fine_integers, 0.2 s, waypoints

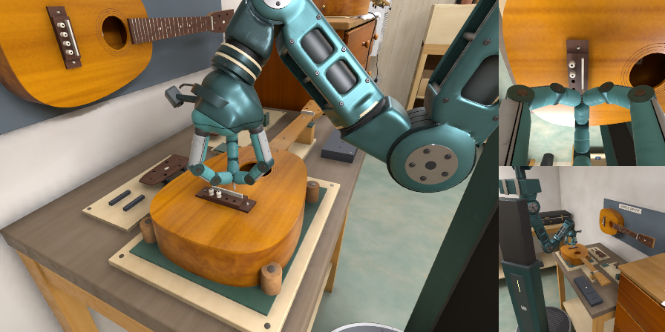R 377 -160 112, -1 0 -100, -97 -26 1, 3, tips 0 -10 136, 9 5 137, -8 5 137. Base. Camera 457 192 343, -25 -83 -50, -95 30 -2
37653,-15999,11243,24858,-19060,-147,338,0,-1016,13596,908,524,13666,-807,466,13712,0,0,0

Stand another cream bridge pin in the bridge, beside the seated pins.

38965,-15635,10706,24929,-19036,-40,20,0,-856,13468,487,270,13353,-327,185,13370,-8,1,-2
